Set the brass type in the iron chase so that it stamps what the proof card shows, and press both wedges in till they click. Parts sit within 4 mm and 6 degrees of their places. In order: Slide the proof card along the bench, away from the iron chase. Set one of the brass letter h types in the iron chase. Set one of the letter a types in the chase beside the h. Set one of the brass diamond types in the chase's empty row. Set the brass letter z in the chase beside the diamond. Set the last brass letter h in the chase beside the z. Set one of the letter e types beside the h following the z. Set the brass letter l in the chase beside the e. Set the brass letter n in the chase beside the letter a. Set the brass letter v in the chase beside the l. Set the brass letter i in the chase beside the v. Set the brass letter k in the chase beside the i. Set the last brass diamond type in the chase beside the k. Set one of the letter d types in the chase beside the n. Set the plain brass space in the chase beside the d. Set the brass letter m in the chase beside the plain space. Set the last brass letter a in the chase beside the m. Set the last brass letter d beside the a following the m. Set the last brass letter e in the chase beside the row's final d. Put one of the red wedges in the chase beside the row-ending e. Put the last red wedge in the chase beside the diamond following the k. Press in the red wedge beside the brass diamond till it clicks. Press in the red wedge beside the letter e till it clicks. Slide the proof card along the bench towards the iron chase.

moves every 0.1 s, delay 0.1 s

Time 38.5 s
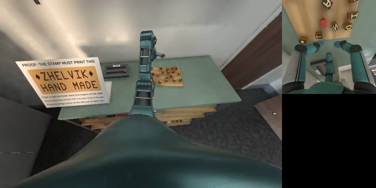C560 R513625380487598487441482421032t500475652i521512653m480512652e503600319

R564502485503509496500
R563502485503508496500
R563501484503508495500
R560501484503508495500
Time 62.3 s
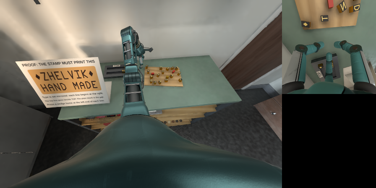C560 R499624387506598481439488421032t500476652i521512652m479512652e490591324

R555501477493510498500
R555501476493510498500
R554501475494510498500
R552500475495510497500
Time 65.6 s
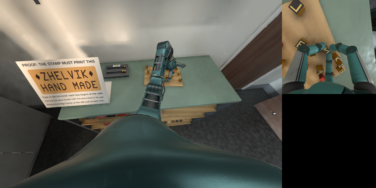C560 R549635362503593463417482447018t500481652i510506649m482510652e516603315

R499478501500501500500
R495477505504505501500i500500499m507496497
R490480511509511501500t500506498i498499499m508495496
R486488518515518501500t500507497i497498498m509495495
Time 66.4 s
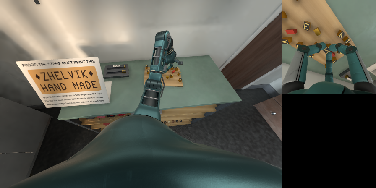C560 R540624375492600495403491478015t500481652i508504647m483510652e515598318

R479499528522527506500
R478500527521527507500m512493494
R478501526520527508500
R478500526520527509500
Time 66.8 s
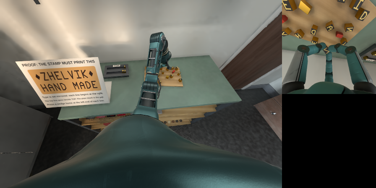C560 R530624387488595530402483514014t500481652i506504646m483510652e511601317

R478500525520527510500
R478500523519527511500
R478500522518527511500
R479500519517527512500
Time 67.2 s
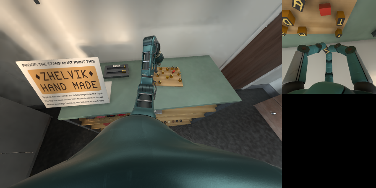C560 R521623399493580559417462542014t500481652i506504646m483510652e505604316

R479499517516526513500
R479498514515526513500
R478499512514526513500
R479499509513527514500
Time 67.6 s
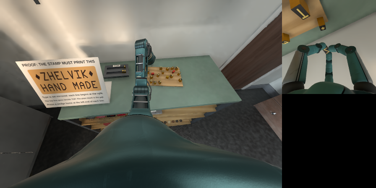C560 R513623406507565576446438557014t500481652i506504646m483510652e499607315

R480499507512527515500
R480498504510526515500
R479498502509526515500
R479498500509527515500
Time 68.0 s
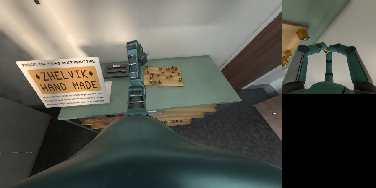C560 R504622409525555580484421559014t500481652i506504646m483510652e493607315

R480499499509528515500
R480498497509528515500
R479498496508528516500
R480498494508528516500
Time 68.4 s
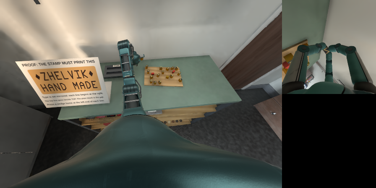C560 R496622408545552573524415547014t500481652i506504646m483510652e486604315

R480498493508529516500
R479498493508529516500
R479498493508529516500
R480498492508530517500
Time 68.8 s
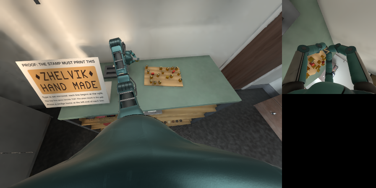C560 R488621405559557557558421520014t500481652i506504646m483510652e480600317

R480499492508530517500
R480499493507530517500
R480499493507529518500
R480499494507529519500
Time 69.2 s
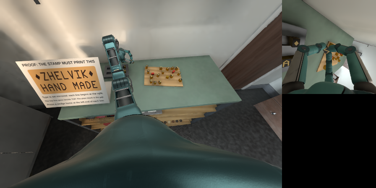C560 R479621402565567536576437482014t500481652i506504646m483510652e475595318

R480501495506529518500
R480501497505530518500
R481502498505529519500
R482502500505527518500
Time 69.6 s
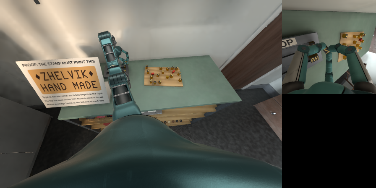C560 R471622399556581516573461444014t500481652i506504646m483510652e472589320

R484503500504523516500
R486503501503519513500
R489506501502514510500
R494509501501508506500
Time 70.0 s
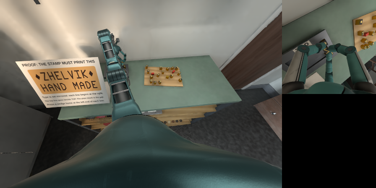C560 R464624399540591505558478421014t500481652i506504646m483510652e471584322

R498511500
R500508500
hold
R500500500
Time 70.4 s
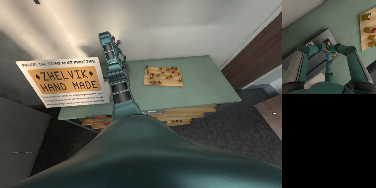C560 R462627399537593503555481419014t500481652i506504646m483510652e471584322

hold
hold
R500504500501501500500
R500508500
R500510499
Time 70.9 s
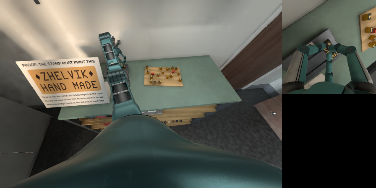C560 R462629399537593504554481418014t500481652i506504646m483510652e471585322

R500510500
R501508500
R502506500
R502504500
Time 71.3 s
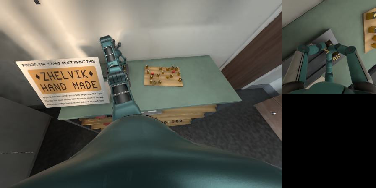C560 R463632399537593504554481418014t500481652i506504646m483510652e472587321

R502503500
R502502500
R501502500
hold
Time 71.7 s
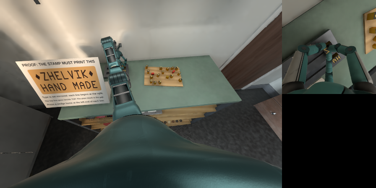C560 R463634399537593504554482418014t500481652i506504646m483510652e472588321

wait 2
Rt500505498m507496497
Rt500499500m501500500
Ri501501500m499500500
Rt500499500m499501500
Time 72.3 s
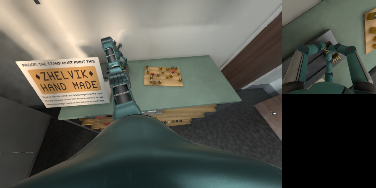C560 R463634399537593504554482418015t500480652i506503646m482510652e472588321

Rt500499500i503502501m498501500
Rt500498500
Rt500498499
hold
Rt500499500i507504503
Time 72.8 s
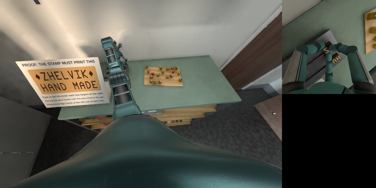C560 R463634399537593504554482418020t500477652i509505647m480511652e472588321

Ri509505504m499500500
Rt500499501i510506504
Ri507504503
hold
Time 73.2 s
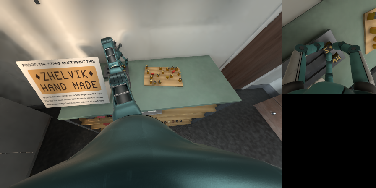C560 R463634399537593504554482418028t500476652i517510651m480512652e472588321

hold
R500493500i502501501
R501485500
R508480497499501500500m499500500
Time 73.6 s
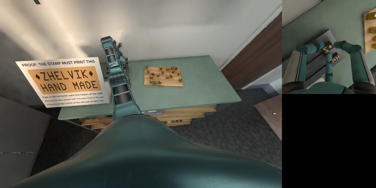C560 R463632399537593504554482418031t500476652i520512652m480512652e472588321

R518481494497501499500
R532486491494500498500
R544491489492499498500
R554496490492496499500
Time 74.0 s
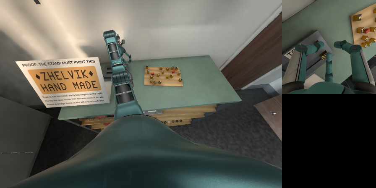C560 R473625396539592499554476419032t500476652i521512652m479512652e475588322

R559497493493493499500
R560499497494491500500
R560500500495489501500
R561501502496487502500
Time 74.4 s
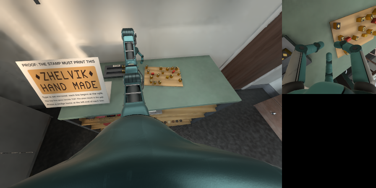C560 R497624394539592494562469428032t500476652i521512652m479512652e489591323

R561501502498486502500
R561501503500486503500
R561501503502485503500
R561500503504485503500
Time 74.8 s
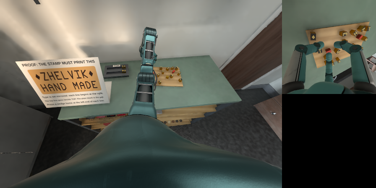C560 R523625395537593501576470443032t500476652i521512652m479512652e505590324

R559500502505486503500
R555500502506487502500
R549500501507489502500
R539503500507491502500
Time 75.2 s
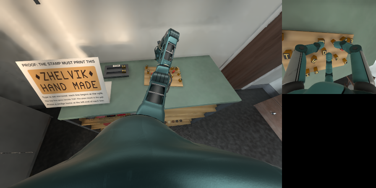C560 R547625396532594515588477458032t500476652i521512652m479512652e522588321

R529506499506494501500
R515510500504497500500
R505512500501499500500
R500508500
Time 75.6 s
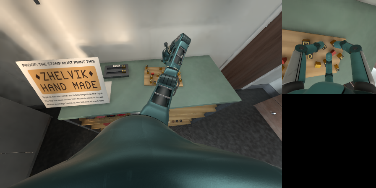C560 R557628396529593524591481463032t500476652i521512652m479512652e530588318

hold
hold
R500504500
R500508500501499500500
R500511500
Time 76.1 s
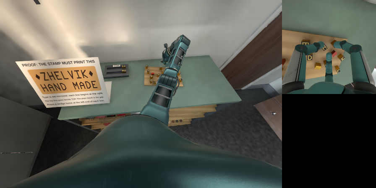C560 R557630396529593524591481463032t500476652i521512652m479512652e530589318

R500510500
R500509499
R500507500t500503500i498499500m502499500
R500505500t500505500i496498500m504498500
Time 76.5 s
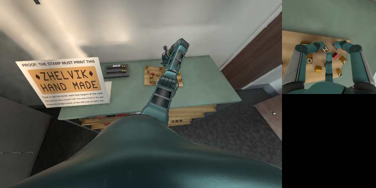C560 R557634396529593525591482464032t500476652i521512652m479512652e530591317

R499503500t500505500
Rt500504500i496498500m504498500
R500501500t500502499i498499499m502499499
Rt500506497i493496496m508496496
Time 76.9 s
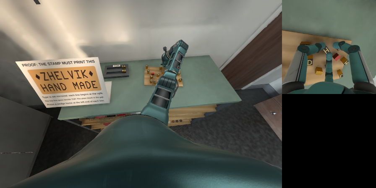C560 R557635396529593525591482464025t500480653i518510652m481511653e530592316

Rt500509495i489494494m513493493
Rt500510495i489494494m513493493
Rt500510496m513492494
R500499500i497498499
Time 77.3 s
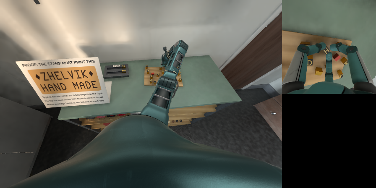C560 R557636396529593525591482464015t500481652i508505647m483510651e530592316

R500496500
R500492500
R500485500
R498478500
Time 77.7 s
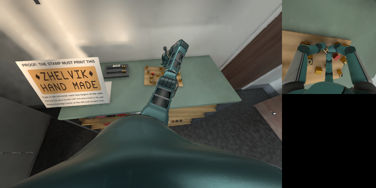C560 R557634396529593525591482464013t500481652i505503646m483510652e530591316

R489474500498502499500
R477476500495505499500
R460483500492508499500
R446489500490511498500
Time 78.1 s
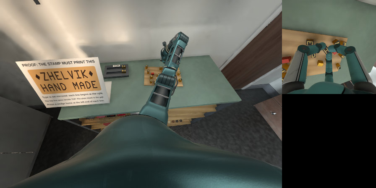C560 R553625396530593521590480461013t500481652i505503646m483510652e527588319

R438494499491513497500
R437496497493515496500
R437498495495515496500
R438498495496515496500
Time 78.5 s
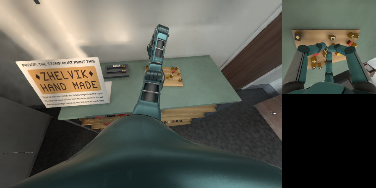C560 R529622395536593503581471449013t500481652i505503646m483510652e512588324

R437499496498515497500
R437499496500514497500
R437499497502513497500
R438499498504512498500
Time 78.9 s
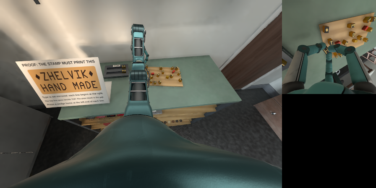C560 R503621393540591492566465434013t500481652i505503646m483510652e494588325

R438500501506510499500
R439501504508508500500
R444502508509505501500
R452503511509502502500
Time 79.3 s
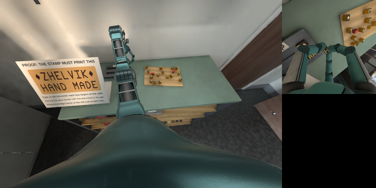C560 R477621394541591493555470422013t500481652i505503646m483510652e478586323

R463506511507500502500
R473509510506499502500
R485512506504499502500
R495512502
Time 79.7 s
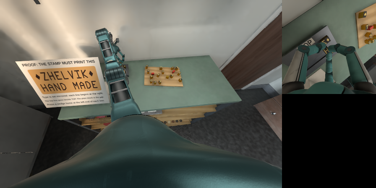C560 R460624398538592502554479418013t500481652i505503646m483510652e469581322

R500508500
hold
hold
hold
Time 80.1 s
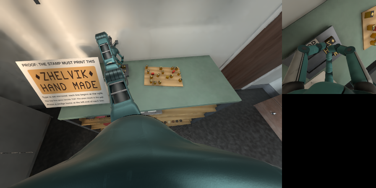C560 R458627399537593504555481418013t500481652i505503646m483510652e469583322

R501503500
R501506500
R501509500
R500509500
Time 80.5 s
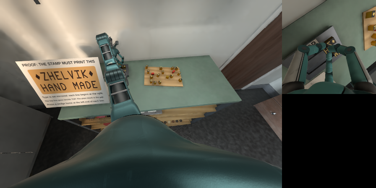C560 R459629399537593504555481418013t500481652i505503646m483510652e469584321

R501508500500501500500
R501506500
R502505500
R503503500
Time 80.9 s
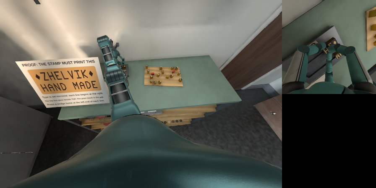C560 R459632399537593503554481418013t500481652i505503646m483510652e469585321

R502502500
R501502500
hold
hold
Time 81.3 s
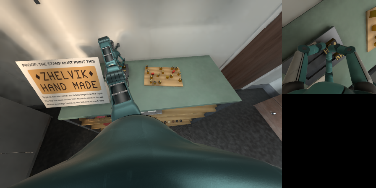C560 R460633399537593503554481418013t500481652i505503646m483510652e470585321

hold
R500500500t500505498m506496497
Rt500499500m501500500
Ri501501500m499500500
Rt500499500i502501500m499501500
Rt500499499i503502500m498501499
Rt500498499m498501499
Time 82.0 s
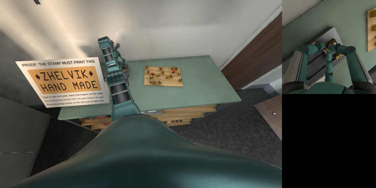C560 R460634399538593503554481418016t500479653i506503646m481511652e470585321

Rt500497500i503502501m498501500
Rt500498500i503502501
Ri508504504
Ri509505504
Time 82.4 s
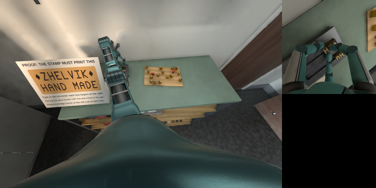C560 R460634399537593503554481418023t500476652i510506647m479512652e470585321

Ri509505504
hold
Rt500499501i504502502
R500495500
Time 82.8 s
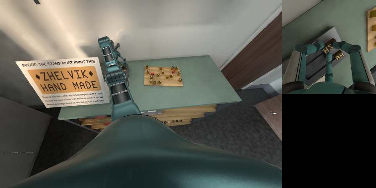C560 R460633399537593503554481418030t500476652i519511651m479512652e470585321

R500488500i502501501
R505482498499502501500
R515481494497506502500
R529484490494511504500
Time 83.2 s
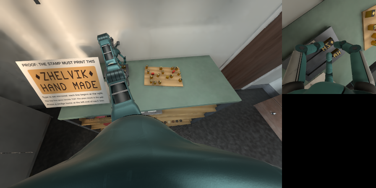C560 R461628398537593502552481417032t500475653i521512652m479512652e470584322

R543491486491516506500
R554496484490518508500
R561499484490519510500
R564499486491518510500
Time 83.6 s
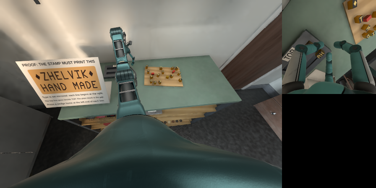C560 R479625392526595484535475410032t500475653i521512652m479512652e480586324

R566500487492516511500
R565501488494514511500
R565501488496514511500
R566501488498513511500
